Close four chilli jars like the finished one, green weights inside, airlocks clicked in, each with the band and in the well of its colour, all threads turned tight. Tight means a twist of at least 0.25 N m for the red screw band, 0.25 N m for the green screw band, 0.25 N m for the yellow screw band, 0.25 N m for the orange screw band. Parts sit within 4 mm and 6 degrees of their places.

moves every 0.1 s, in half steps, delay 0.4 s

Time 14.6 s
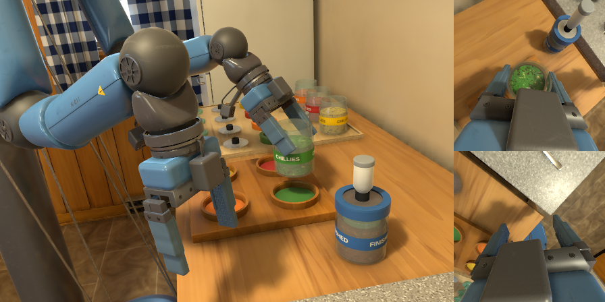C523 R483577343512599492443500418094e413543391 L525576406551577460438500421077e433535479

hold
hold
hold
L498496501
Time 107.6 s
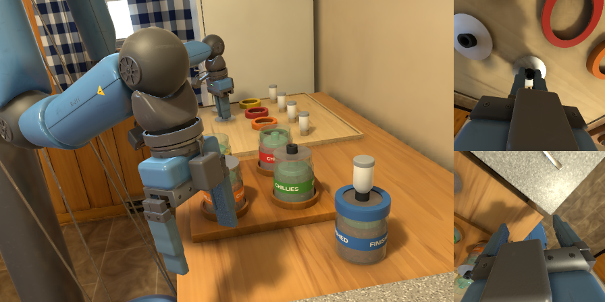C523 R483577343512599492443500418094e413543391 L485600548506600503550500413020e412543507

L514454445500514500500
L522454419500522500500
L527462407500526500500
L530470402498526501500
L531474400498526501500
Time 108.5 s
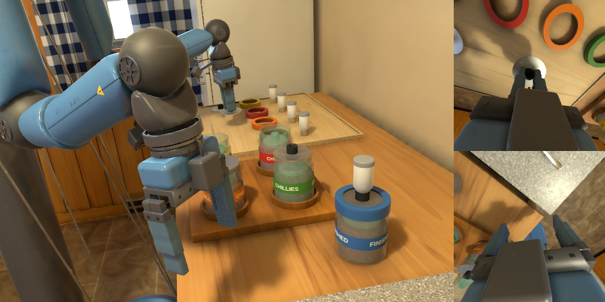C523 R483577343512599492443500418094e413543391 L493587523506600503527501404020e413543504

L530474398498526501500
L529474400500526500500
L529474400500528500500
L531474400498528501500
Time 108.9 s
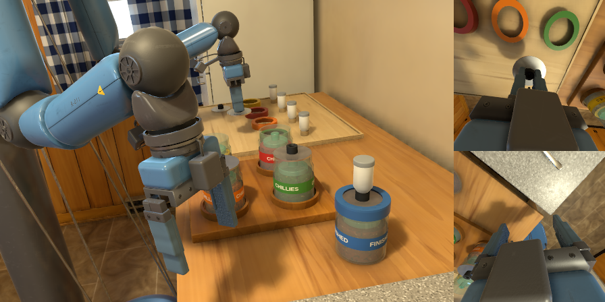C523 R483577344512599492443500418094e413543391 L499581501507600501506501400020e418542501

L531474400498528501500
L529474400498526501500
L529474400500526500500
L528478403499526498500
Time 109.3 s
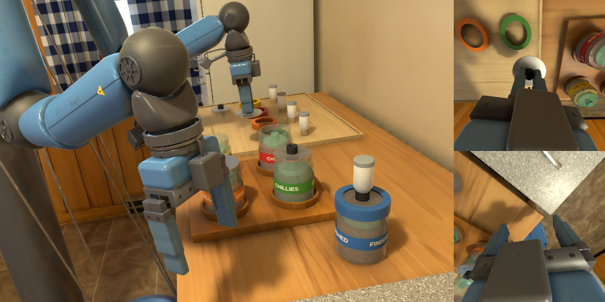C523 R483577344512599492443500418094e413543391 L506575478507600500485501401020e429539495

L526486410497526499500
L520498431498520501500
L513508456500512500500
L506508479
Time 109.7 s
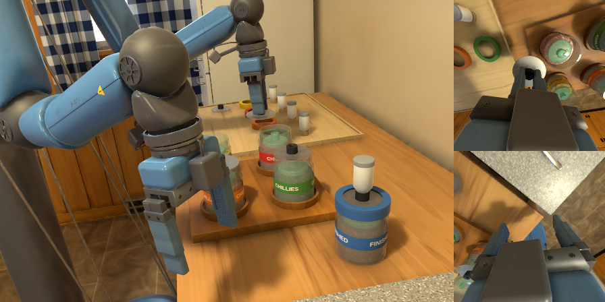C523 R483577344512599492443500418094e413543391 L512570455506600499465501406020e440534486

hold
L501500502
hold
hold
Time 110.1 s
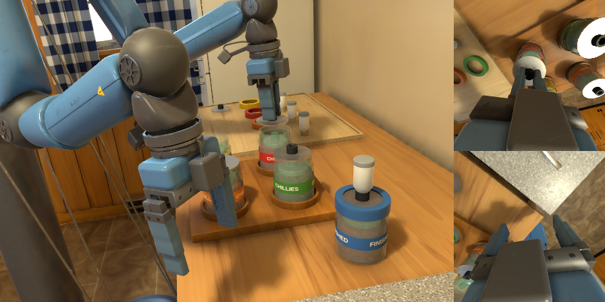C523 R483577343512599492443500418094e413543391 L516570442506600498453501412020e444531480

L501506502498500501500
L501512504
L501514504
L501514502499500498500
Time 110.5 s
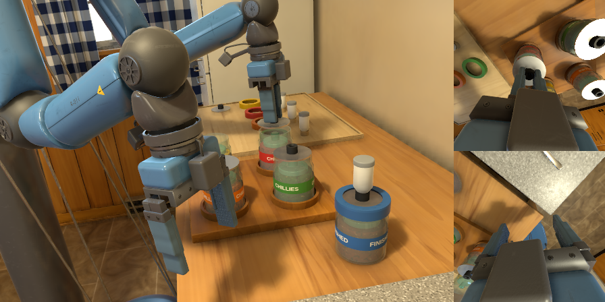C523 R483577344512599492443500418094e413543391 L516571442506600497453500412020e444531480

L500512500
L500510500
L498506501
L498504501
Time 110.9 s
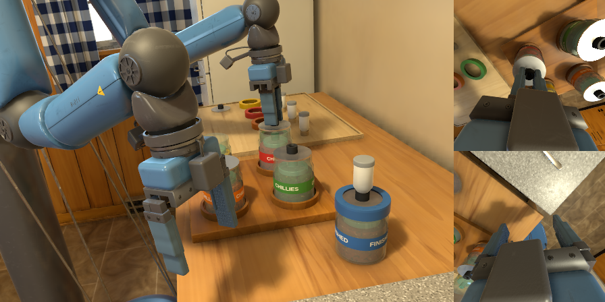C523 R483577343512599492443500418094e413543391 L517573442506600496453500412020e444531481

hold
hold
L500502500
L500500500500500500514
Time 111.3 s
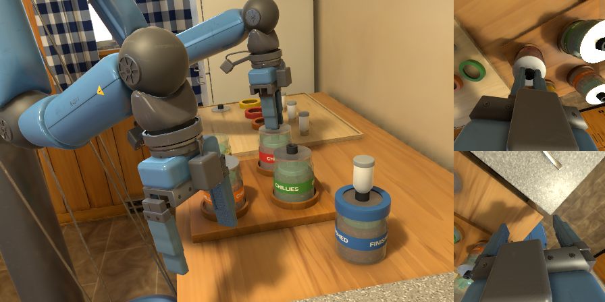C523 R483577343512599492443500418094e413543391 L517574442507600496453500412020e443531481

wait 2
L498500501
L498498501
L497484505497500497500
L497472516496496493500
